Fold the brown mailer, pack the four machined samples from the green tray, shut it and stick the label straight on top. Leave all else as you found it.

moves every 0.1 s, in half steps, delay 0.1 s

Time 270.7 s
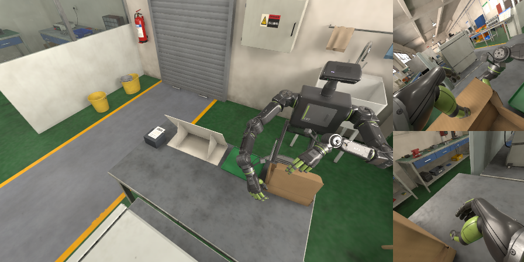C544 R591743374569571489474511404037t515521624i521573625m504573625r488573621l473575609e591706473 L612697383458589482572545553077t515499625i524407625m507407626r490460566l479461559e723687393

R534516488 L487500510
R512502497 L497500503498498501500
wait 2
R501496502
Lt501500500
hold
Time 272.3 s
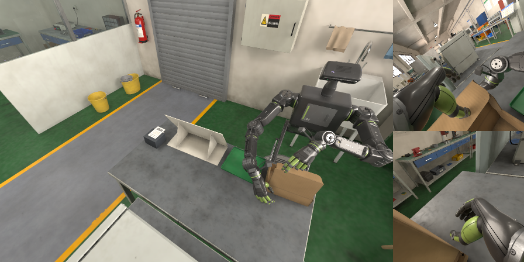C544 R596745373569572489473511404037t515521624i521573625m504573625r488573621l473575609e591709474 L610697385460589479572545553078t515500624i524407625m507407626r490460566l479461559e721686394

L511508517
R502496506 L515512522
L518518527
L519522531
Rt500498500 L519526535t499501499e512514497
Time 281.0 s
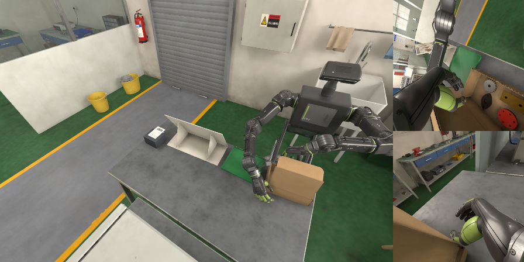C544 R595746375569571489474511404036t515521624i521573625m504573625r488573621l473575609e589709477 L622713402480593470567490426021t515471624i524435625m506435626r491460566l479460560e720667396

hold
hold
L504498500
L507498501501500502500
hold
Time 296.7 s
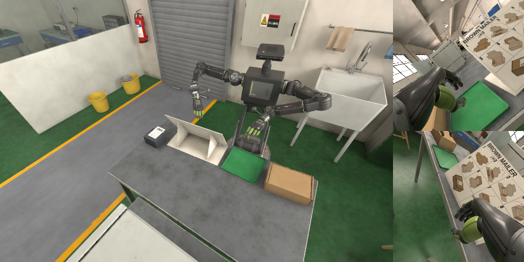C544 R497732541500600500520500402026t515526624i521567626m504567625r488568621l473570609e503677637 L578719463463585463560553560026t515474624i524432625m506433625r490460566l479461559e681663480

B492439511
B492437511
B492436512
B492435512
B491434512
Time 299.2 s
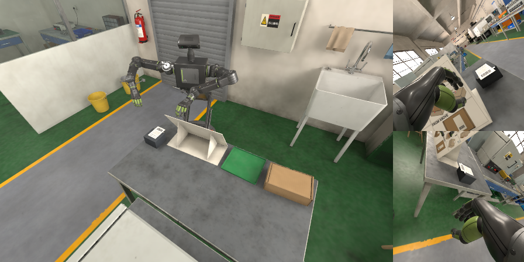C544 R366732586500600500539500408026t515526624i521567626m504567625r488568621l473570609e352677681 L460719526471585456547553571026t515474624i524432625m506433625r490460566l479461559e558663563

B496475505
B497479504
B498484503
B499488502
B499492501
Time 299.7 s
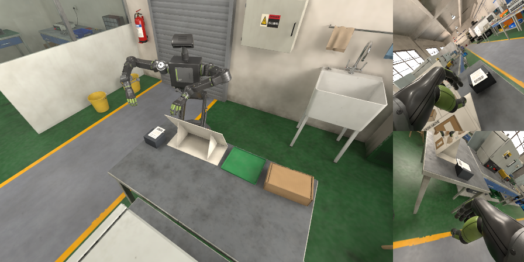C544 R355732588500600500540500409026t515526624i521567626m504567625r488568621l473570609e340677683 L450719530472585456546553571026t515474624i524432625m506433625r490460566l479461559e548663569

B499496501
hold
hold
hold
hold
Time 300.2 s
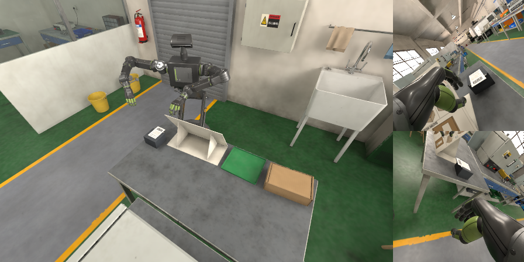C544 R353731589500600500541500409026t515526624i521567626m504567625r488568621l473570609e338677684 L449719530472585456546553572026t515474624i524432625m506433625r490460566l479461559e546663570

L472520502487500509500
L446542500471498518500
L442554497466498523500e433596467
L451550492466500523500
L467548485466500523500
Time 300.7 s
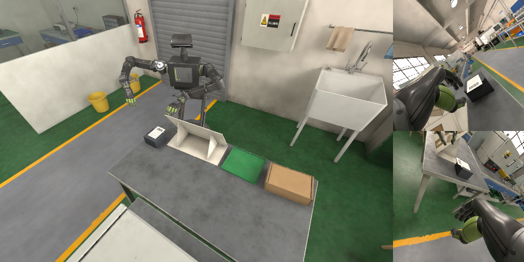C544 R353732589500600500541500409026t515526624i521567626m504567625r488568621l473570609e338677684 L440726529464573442539568562026t515474624i524432625m506433625r490460566l479461559e537676565

L480546478466500523500
L484538471471500518500
L481532469479500512500e466550503
L481522467489500507500e466526501
L481514467e472512500
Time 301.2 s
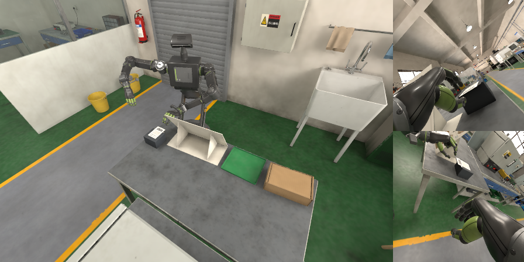C544 R353732589500600500541500409026t515526624i521567626m504567625r488568621l473570609e338677684 L432736522453549426526587541026t515474624i524432625m506433625r490460566l479461559e527697564

L483506469e478504500
L486500475
L488498477
L488496481
L493498489
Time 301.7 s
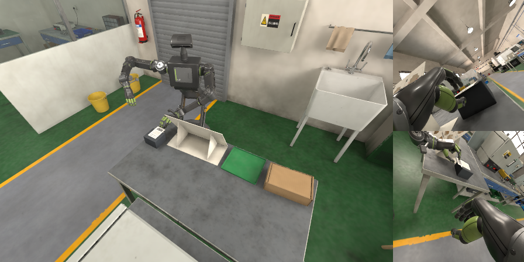C544 R353732589500600500541500409026t515526624i521567626m504567625r488568621l473570609e338677684 L427739514453547425525588539026t515474624i524432625m506433625r490460566l479461559e521699564

hold
hold
hold
L500498496t500495500i500505500m500505500
L495498492e496510502
L493498491t500495500i500505500m500505500e498518504
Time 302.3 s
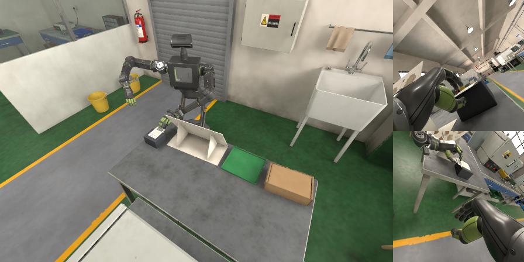C544 R353732589500600500541500409026t515526624i521567626m504567625r488568621l473570609e338677684 L425739512453547425525588539021t515471624i524435626m506435625r490460566l479461559e520700564

L493498493t500496500i500506500m500505500e494512502
L498498494t500496500i500505500m500505500e498510502
Lt500496500i500506500m500505500e496504500
Lt500496500i500506500m500505500
Lt500496500i500506500m500505500
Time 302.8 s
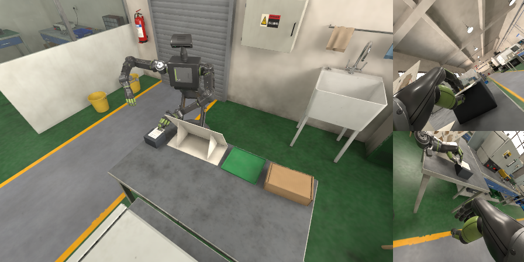C544 R353732589500600500541500409026t515526624i521567626m504567625r488568621l473570609e338677684 L424739510453547425525588540007t515465624i524443626m506443625r490460566l479461559e520702564

Lt500496500i500506500m500505500
Lt500499500i499502500m500502500
Lt501489496i498506497m500505497r500500499l500500499
L502498502t502479491i497511495m499509494r500500497l500500497
L502490502t503472487i497513493m499512492l501500497
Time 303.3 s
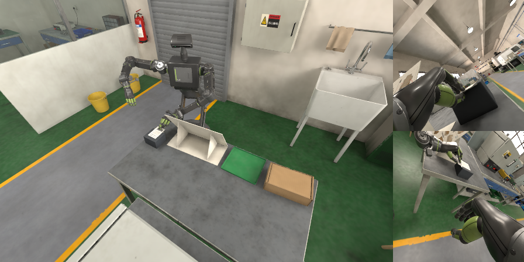C544 R353732589500600500541500409026t515526624i521567626m504567625r488568621l473570609e338677684 L424739510453547425525589539001t515463625i524448626m506447626r490460566l479461559e520702564

L502484502r500500497
L502478504t503476489i496513493m499510495r500500497l501499498
L502470506m499511494l501500498
L502456502t503478490r500500497l500500498
L500446496r500500497l500500498e501464494
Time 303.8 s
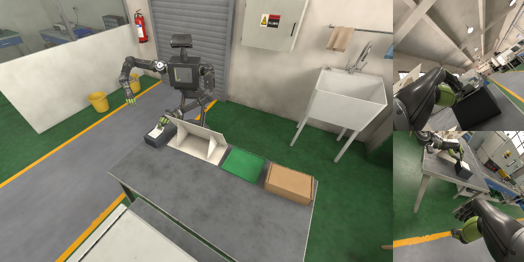C544 R353732589500600500541500409026t515526624i521567626m504567625r488568621l473570609e338677684 L424733510453547425525588540000t515458623i524449625m506448624r490460561l479460555e522698564

L498444494l500500498
L498442498
L506432505t503479490r500499498l500499498
L514424519e524448498
L525426536
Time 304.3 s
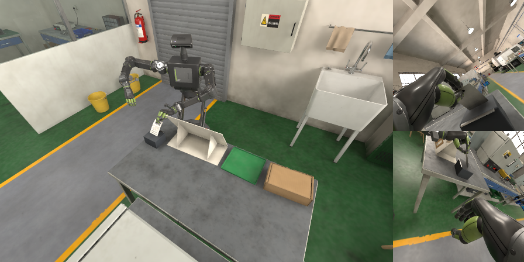C544 R353732589500600500541500409026t515526624i521567626m504567625r488568621l473570609e338677684 L423719510453547425525588540000t515458623i524449625m507448624r490460558l479460552e524690563

L535440553r499499499l500499499
L546460570e549474506
L553476582e547482508
Re500496498 L555486586r500498499e545488508
L555486586e543492508
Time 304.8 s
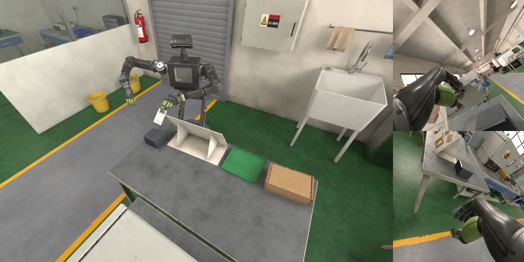C544 R353732589500600500541500409026t515526624i521567626m504567625r488568621l473570609e338677684 L435706527453547425525588540000t516458623i524449625m507448624r490459556l478458551e538680564

L555486586e539494509
L551490580e531496507
L532492550
L514496519
hold
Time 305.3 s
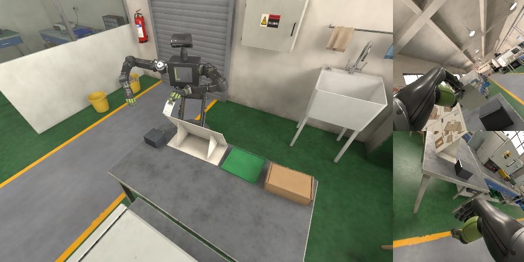C544 R353731589500600500541500409026t515526624i521567626m504567625r488568621l473570609e338676684 L446703545453547425525588540000t516458623i524449625m507448624r490457556l478458551e544679566

hold
hold
hold
B498503500
B493513499
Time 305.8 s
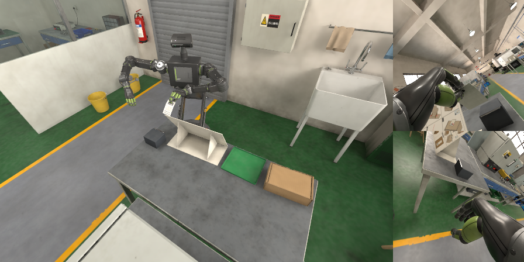C544 R353732589500600500541500409026t515526624i521567626m504567625r488568621l473570609e338676684 L446703545453547425525588540000t516458623i524449625m507448624r490457556l478458551e544679566

B485527499
B479540498
B475547498
B474549498
B476545498
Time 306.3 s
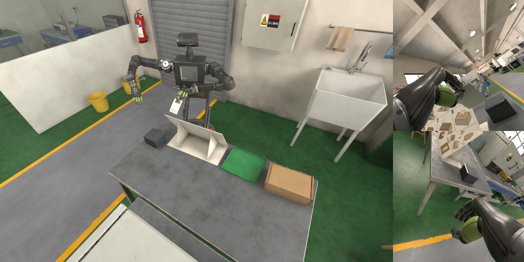C544 R373731596500600500540500408026t515526624i521567626m504567625r488568621l473570609e361676692 L466703551452547426525588540000t516458623i524449625m507448624r490457556l478458551e567679573

B481536498
B487523499
hold
B501503499
B504506499
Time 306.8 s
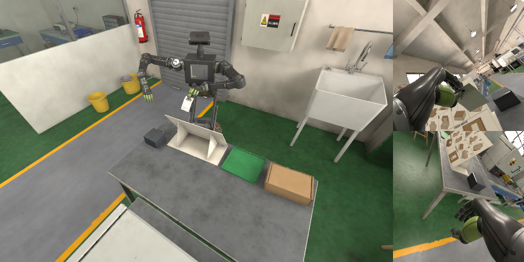C544 R388731601500600500540500408026t515526624i521567626m504567625r488568621l473570609e373676695 L480703556452547426525588539000t516458623i524449625m507448624r490457556l478458551e577679575

B505513498
Lt504479490i495514493 B506518498
B507524497
B509529497
B511533496
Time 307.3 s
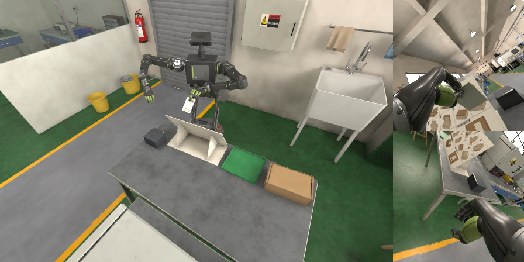C544 R393731597500600500539500408026t515526624i521567626m504567625r488568621l473570609e379676692 L485703552452547426526588539000t515458623i520448625m507449624r490457556l478458551e584679571

Li501516492 B513537495
B515541495
B516545495
B517549494
B518553493
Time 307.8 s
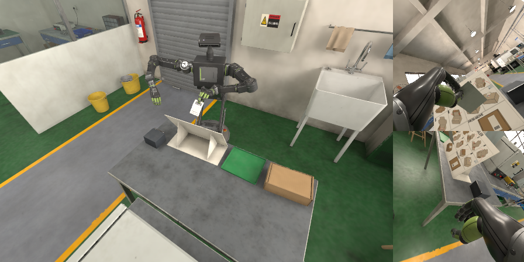C544 R410732588500600500537500407026t515526624i521567626m504567625r488568621l473570609e398676683 L501703541450547427526588539000t516458623i517449624m506450624r490457556l478458551e601679558

Lt503479490i502516492m499509495 B519557493
B521560493
B522562492
Lt500479490i498513494m498510494 B522564492
B523567492
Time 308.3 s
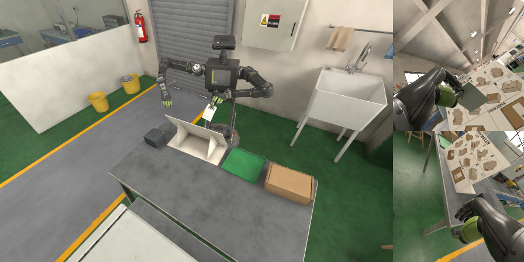C544 R436731573500600500535500406026t515526624i521567626m504567625r488568621l473570609e427676669 L526703524448547428527588538000t517459623i523449625m507449624r490457556l478458551e626679539

B524568492
Li499514494m501508496 B524569491
B524570491
B525571491
Lt500480491m500510494 B525571492
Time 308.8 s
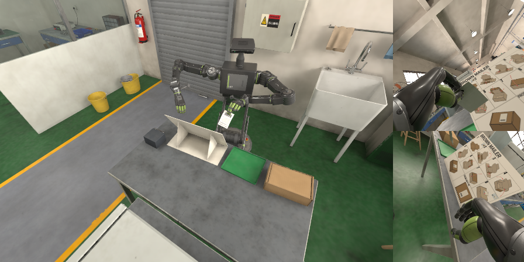C544 R470732553500600500532500405026t515526624i521567626m504567625r488568621l473570609e467676647 L557703501446547430529588537000t516458623i521448625m506449624r490457556l478458551e660679510

B525571492
B524570491
Lt498480491m497511493 B524570491
B524568492
B523566492
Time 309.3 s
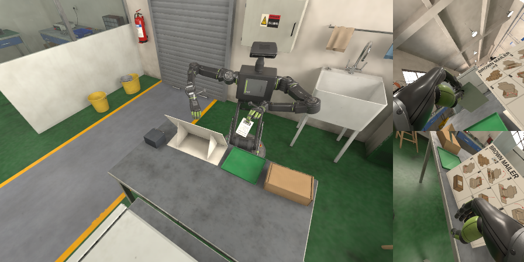C544 R500732534500600500529500404026t515526624i521567626m504567625r488568621l473570609e500676628 L586703478444547432530588536000t516459623i522449625m508449624r490457556l478458551e689679484

B522564492
B521562492
B521559493
B520556493
Li499512494m497511493 B518553494
